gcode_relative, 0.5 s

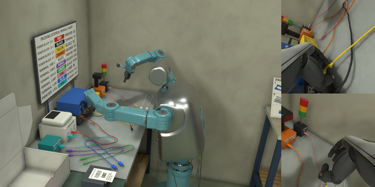R 480 -329 198, 26 0 -97, 0 -100 0, 13, tips 18 27 106, 18 67 108, 7 43 74. L 661 -87 20, 24 0 -97, 1 100 0, 1, tips 18 -35 106, 19 -56 108, 7 -45 63. Base. Camera -11 1639 974, 17 -90 -40, -98 -20 4

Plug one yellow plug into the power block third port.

T2 G91 G1 X4.4 Y0.1 Z2.8 A-0.3 B-2.4 C-0.1 S0.0
